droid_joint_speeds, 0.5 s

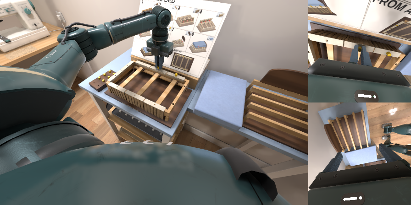R joints 134 25 -131 58 132 -97 -69, 548 -258 350, 0 0 -100, -100 0 0, 110. L joints 80 43 -75 75 81 -96 31, 554 291 102, -1 0 -100, 1 -100 0, 10. Torso joints 364. Base. Head 31 52. Camera 94 39 466, 53 32 -78, 52 -85 0

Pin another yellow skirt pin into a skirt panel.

[0.00, 0.00, 0.00, 0.00, 0.00, 0.00, 0.00, 0.00, -0.02, 0.00, 0.00, 0.00, -0.01, 0.02, 0.00, 1.00, 0.000, 0.000, 0.000, 0.000, 0.00, 0.00]
